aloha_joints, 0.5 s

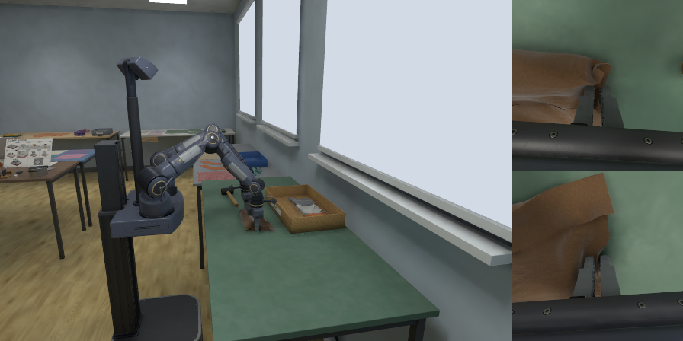R joints -34 75 -58 85 -131 -49 -29, 539 -170 14, 0 0 -100, 1 -100 0, 7. L joints -3 63 13 84 -45 48 45, 528 79 14, 0 0 -100, -1 100 0, 9. Torso joints 595. Base. Camera 260 -1587 688, 19 95 -25, 98 -19 0
[-0.058, 1.091, 0.225, 1.460, -0.783, 0.830, 0.781, 0.08, -0.600, 1.306, -1.004, 1.475, -2.283, -0.860, -0.509, 0.06, 0.595, 0.000, 0.000, 0.000]

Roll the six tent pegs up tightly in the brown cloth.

[-0.065, 1.106, 0.228, 1.445, -0.775, 0.841, 0.781, 0.05, -0.610, 1.315, -1.000, 1.473, -2.280, -0.859, -0.495, 0.03, 0.594, 0.000, 0.000, 0.000]
